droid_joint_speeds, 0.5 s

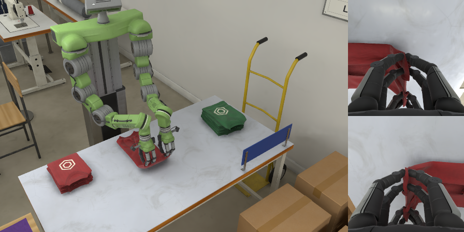R joints -18 3 38 72 128 135 -34, 529 -60 84, 11 0 -99, -99 -2 -11, 0, tips 19 -6 147, 18 10 146, -18 8 146, -18 -8 147. L joints -18 -6 59 53 134 125 -26, 528 65 83, 10 0 -100, 100 1 10, 0, tips 19 4 147, 18 -11 147, -18 -10 145, -18 7 147. Torso joints 740. Base. Camera 1719 -737 1322, -67 48 -57, 58 81 -1

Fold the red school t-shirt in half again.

[-0.11, -0.46, 0.25, 0.45, -0.18, 0.15, 0.00, 1.00, 0.000, 0.000, 0.000, 0.000, 0.000, 0.000, 0.000, 0.000, 0.000, 0.000, 0.000, 0.000, -0.09, -0.55, 0.30, 0.48, -0.12, 0.10, -0.02, 1.00, 0.000, 0.000, 0.000, 0.000, 0.000, 0.000, 0.000, 0.000, 0.000, 0.000, 0.000, 0.000, 0.000, 0.000, 0.000, 0.000]
